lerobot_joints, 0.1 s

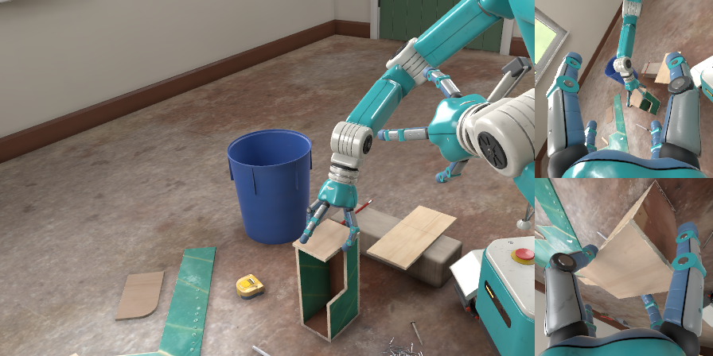R joints 53 45 -52 94 42 -54 -77, 536 -170 237, 30 29 -91, -69 72 1, 83, tips 0 -51 123, 84 0 118, 0 46 123, -85 0 118. L joints 43 47 -13 139 -93 59 -110, 407 74 587, 8 -93 -36, -99 -10 4, 126, tips 0 73 123, 73 0 123, 0 -73 123, -73 0 123. Torso joints 15. Camera 631 722 885, 2 -88 -48, -100 3 -9
{"right_j1.pos": 53.0, "right_j2.pos": 44.9, "right_j3.pos": -52.4, "right_j4.pos": 94.5, "right_j5.pos": 41.6, "right_j6.pos": -53.7, "right_j7.pos": -77.5, "right_grip.pos": 66, "right_thumb_x.pos": 0.0, "right_thumb_y.pos": -51.2, "right_thumb_z.pos": 123.1, "right_index_x.pos": 84.0, "right_index_y.pos": 0.0, "right_index_z.pos": 117.8, "right_middle_x.pos": 0.0, "right_middle_y.pos": 45.6, "right_middle_z.pos": 123.2, "right_ring_x.pos": -84.6, "right_ring_y.pos": 0.0, "right_ring_z.pos": 117.7, "left_j1.pos": 42.6, "left_j2.pos": 46.9, "left_j3.pos": -12.6, "left_j4.pos": 138.6, "left_j5.pos": -93.3, "left_j6.pos": 59.4, "left_j7.pos": -109.5, "left_grip.pos": 100, "left_thumb_x.pos": 0.0, "left_thumb_y.pos": 72.7, "left_thumb_z.pos": 123.1, "left_index_x.pos": 72.8, "left_index_y.pos": 0.0, "left_index_z.pos": 123.1, "left_middle_x.pos": 0.0, "left_middle_y.pos": -72.8, "left_middle_z.pos": 123.1, "left_ring_x.pos": -72.8, "left_ring_y.pos": 0.0, "left_ring_z.pos": 123.1, "t1.pos": 14.6}

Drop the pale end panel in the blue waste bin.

{"right_j1.pos": 53.2, "right_j2.pos": 45.5, "right_j3.pos": -52.2, "right_j4.pos": 95.5, "right_j5.pos": 42.0, "right_j6.pos": -54.2, "right_j7.pos": -77.2, "right_grip.pos": 54, "right_thumb_x.pos": 0.0, "right_thumb_y.pos": -34.6, "right_thumb_z.pos": 121.5, "right_index_x.pos": 80.4, "right_index_y.pos": 0.0, "right_index_z.pos": 119.9, "right_middle_x.pos": 0.0, "right_middle_y.pos": 21.9, "right_middle_z.pos": 118.4, "right_ring_x.pos": -83.1, "right_ring_y.pos": 0.0, "right_ring_z.pos": 118.5, "left_j1.pos": 42.5, "left_j2.pos": 46.9, "left_j3.pos": -12.6, "left_j4.pos": 138.6, "left_j5.pos": -93.3, "left_j6.pos": 59.4, "left_j7.pos": -109.5, "left_grip.pos": 100, "left_thumb_x.pos": 0.0, "left_thumb_y.pos": 72.7, "left_thumb_z.pos": 123.1, "left_index_x.pos": 72.8, "left_index_y.pos": 0.0, "left_index_z.pos": 123.1, "left_middle_x.pos": 0.0, "left_middle_y.pos": -72.8, "left_middle_z.pos": 123.1, "left_ring_x.pos": -72.8, "left_ring_y.pos": 0.0, "left_ring_z.pos": 123.1, "t1.pos": 14.7}
